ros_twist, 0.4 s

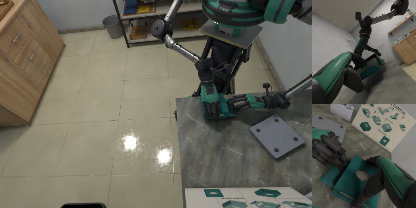R 365 160 57, -7 13 -99, 71 70 5, 96, tips 17 -23 117, 21 110 122, 4 105 125, -13 104 122, -29 105 102. L 297 230 38, 55 -60 -59, -40 43 -81, 48, tips 15 -15 124, 24 -78 125, 6 -78 125, -10 -40 66, -22 -39 60. Base. Camera 854 318 834, -35 -43 -83, -65 75 -12

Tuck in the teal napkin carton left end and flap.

right_twist: {linear: {x: 0.000, y: 0.000, z: -0.049}, angular: {x: 0.00, y: 0.00, z: 0.00}}
right_gripper: {position: 0.096}
right_thumb: {thumb_x: 0.000, thumb_y: 0.000, thumb_z: 0.000}
right_index: {index_x: 0.000, index_y: 0.000, index_z: 0.000}
right_middle: {middle_x: 0.000, middle_y: 0.000, middle_z: 0.000}
right_ring: {ring_x: 0.000, ring_y: 0.000, ring_z: 0.000}
right_little: {little_x: -0.001, little_y: 0.009, little_z: -0.005}
left_twist: {linear: {x: 0.006, y: -0.005, z: -0.001}, angular: {x: 0.00, y: 0.00, z: 0.00}}
left_gripper: {position: 0.047}
left_thumb: {thumb_x: 0.000, thumb_y: -0.003, thumb_z: 0.000}
left_index: {index_x: 0.000, index_y: 0.000, index_z: 0.000}
left_middle: {middle_x: 0.000, middle_y: 0.000, middle_z: 0.000}
left_ring: {ring_x: 0.000, ring_y: 0.000, ring_z: 0.000}
left_little: {little_x: 0.000, little_y: 0.000, little_z: 0.000}
cmd_vel: {linear: {x: 0.000, y: 0.000}, angular: {z: 0.000}}
